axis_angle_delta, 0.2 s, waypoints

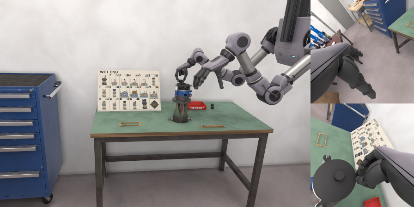R 588 -407 288, 1 1 -100, 88 -48 0, 19, tips 15 30 124, 22 64 125, 5 65 125, -12 41 57, -27 39 52. L 590 285 413, 0 0 -100, -100 0 0, 96, tips 15 12 123, 26 -105 124, 5 -106 125, -16 -106 122, -40 -102 103. Base. Camera 900 1314 653, -7 -95 -30, -100 6 4

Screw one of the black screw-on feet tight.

right position: 0.0 0.0 -0.1; rotation: -0.02 0.03 -1.00 26.5; gripper: 0.5; thumb: 0.1 0.9 -0.2; index: 0.0 -0.6 -0.2; middle: 0.0 -0.6 -0.2; ring: 0.0 0.0 -0.1; little: 0.0 0.1 -0.1
left position: 0.0 0.0 0.0; rotation: -0.86 0.51 -0.04 0.1; thumb: 0.0 0.0 0.0; index: 0.0 0.0 0.0
base: 0.0 0.0 0.0
